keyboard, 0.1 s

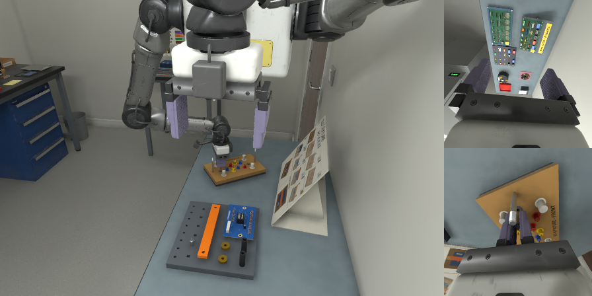R -4 709 1107, 0 100 1, -23 -1 97, 10. L -4 173 351, 0 100 0, 97 0 -24, 94. Base. Camera 779, 0 50 87, 100 0 0

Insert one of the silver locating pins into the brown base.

R> f3 x4
